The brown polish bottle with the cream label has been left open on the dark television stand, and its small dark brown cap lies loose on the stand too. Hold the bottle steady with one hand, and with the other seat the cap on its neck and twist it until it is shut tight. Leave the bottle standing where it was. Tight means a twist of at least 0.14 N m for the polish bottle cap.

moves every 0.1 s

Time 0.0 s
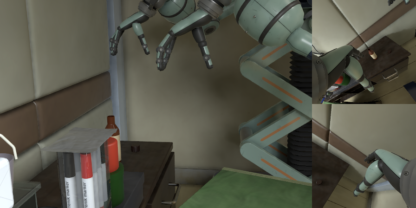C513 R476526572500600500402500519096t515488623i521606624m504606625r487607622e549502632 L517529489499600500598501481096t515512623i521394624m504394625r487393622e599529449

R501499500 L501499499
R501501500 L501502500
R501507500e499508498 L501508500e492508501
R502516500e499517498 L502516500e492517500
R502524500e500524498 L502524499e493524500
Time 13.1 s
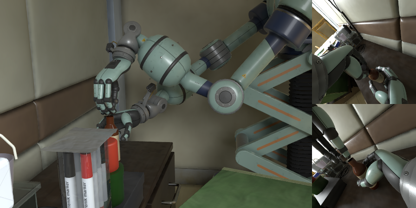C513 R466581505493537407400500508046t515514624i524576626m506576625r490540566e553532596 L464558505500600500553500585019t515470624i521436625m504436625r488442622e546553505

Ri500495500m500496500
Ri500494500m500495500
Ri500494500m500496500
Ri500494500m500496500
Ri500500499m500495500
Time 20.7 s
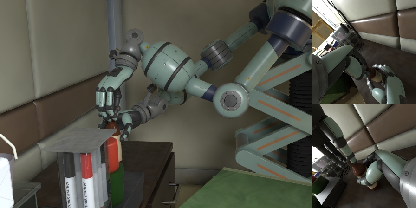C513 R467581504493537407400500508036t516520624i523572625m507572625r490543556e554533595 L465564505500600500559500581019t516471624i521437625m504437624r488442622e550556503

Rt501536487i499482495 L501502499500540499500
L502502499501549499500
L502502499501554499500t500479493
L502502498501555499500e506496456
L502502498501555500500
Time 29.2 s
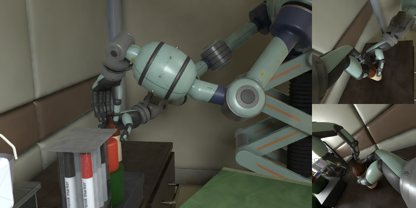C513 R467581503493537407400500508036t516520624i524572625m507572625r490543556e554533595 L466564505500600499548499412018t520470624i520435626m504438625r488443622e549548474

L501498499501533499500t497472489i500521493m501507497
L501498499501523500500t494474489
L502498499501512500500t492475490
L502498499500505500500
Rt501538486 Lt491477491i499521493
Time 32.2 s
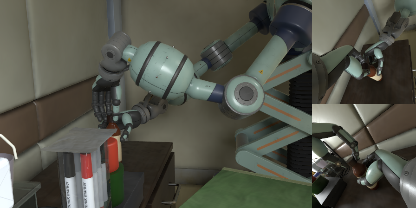C513 R467581504492537407400500508036t516519624i524570625m507571625r490543556e554533595 L466564504500600500546500411016t522467623i521432626m503440624r488441622e549548473

Lt494470487i499524492m501506498
Lt493474489i500523493m501505498
Lt491476490i501522493m501504498
L502500501t495483494i500516495m501503498
L502500501500499499500t498494499i499506499m500501500
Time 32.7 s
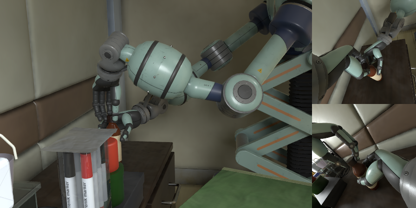C513 R467581504492537407400500508036t516519624i524570625m507571625r490543556e554533595 L466564504500600500543500410016t521466623i521431626m503440624r488441622e548547473

L502500501500497499500t501500500i499500500m500501500
L502500500500495500500i499499500m500499500r500499500
Rt500529492i498488497m499488497 L502500500500494500500t500500499i499499500r500498500
Rt500510498i499496499m500496499 L502500501500493500500i500499500m500499500r500498500
Rt500499500i500501500m501500500 L501499501500493500500t499502500i500497500m500497500r500496500
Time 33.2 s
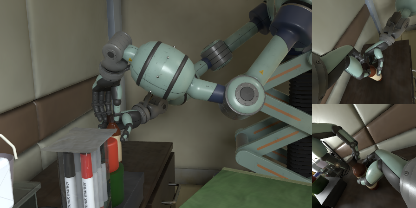C513 R467581504492537407400500508037t516518624i524571625m507571625r490543556e554533595 L466564504500600500551500414020t523469624i520429626m503438625r488440622e550548473

Rm500501500 L501495501500494500500t497508500i500494499m501491500r500492500
R507497501 L501489500500495500500t494513500i501493499m501486500r500489500
Rt499500500i500501500m499501500 L501481499500493500500t495513500i501493499m501487500r500488500
Rt500498500i500503500m500503500 L502476498500492500500t496511501i501492500m500489501r500487500
R506496501t499495500i500507500m500507500r500499503 L505474497500490500500t498510501i500491500m500491501r500487500e493497504
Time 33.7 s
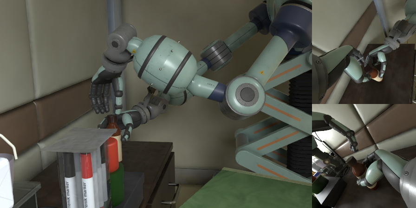C513 R467582504493537407400500508043t516516624i524574625m507574625r490543556e554533595 L466558504500600500561500420048t517484624i521419625m504422625r488424622e549548473

Rt499494500i500510500m500509500r500499505 L507475494499489500500t498510500i500491500m500491500r500488500e495498503
R507495505t499493500i499511500m500510500r500499505 L509478493500489500500t499507500i500495500
R508493509t500492500i499511500m500510500r500499506 L510481491500489500500i500499500
R509492516t500491500i500510500m500510500r500499505 L511484491500489500500i500501500
R509489520t500491500i500508500m500509500r500499504 L510486491500490500500i500502500
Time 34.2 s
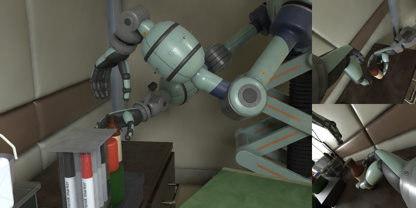C513 R467580507492537407400500508070t515505625i524590625m507589625r490541564e555537601 L471547501500600500575500434067t515494624i521412625m504413625r488412622e550549472

R509487527i500504500 L508488493500492500500
R509484529500500500500 L506490495500494500500
R508485529 L505493496500496500500
R508487524 L504495497500497500500
R506490519
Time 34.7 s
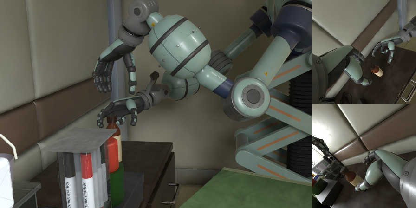C513 R469574522492538408400500509080t515499625i524594625m507595625r490540566e558544619 L473543498500600500582500443066t515494624i521413626m504413625r488412622e551549470

R505491516t500501500
R505493511
R504495507
hold
R503497500
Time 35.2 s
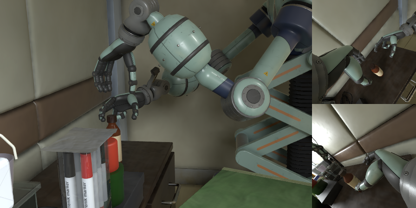C513 R469572528492537408400500509080t515500625i524594625m507595625r490540566e559544625 L473543498500600500582500443066t515494625i521413626m504413625r488412622e551549470

hold
hold
hold
hold
hold
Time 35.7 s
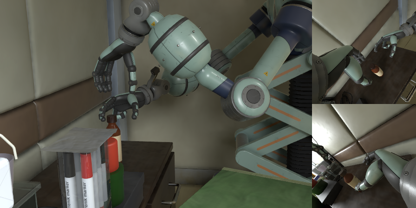C513 R469571528492537408400500509080t515500625i524594625m507595625r490540566e559544626 L473543498500600500582500443066t515494625i521413626m504413625r488412622e551549470

hold
hold
hold
hold
hold
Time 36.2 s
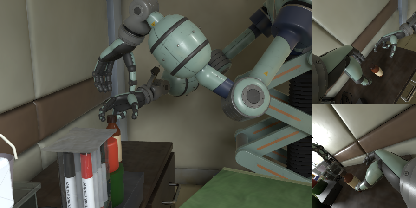C513 R469571528492537408400500509080t515500625i524594625m507595625r490540566e559544626 L473543498500600500582500443066t515494625i521413626m504413625r488412622e551549470

done
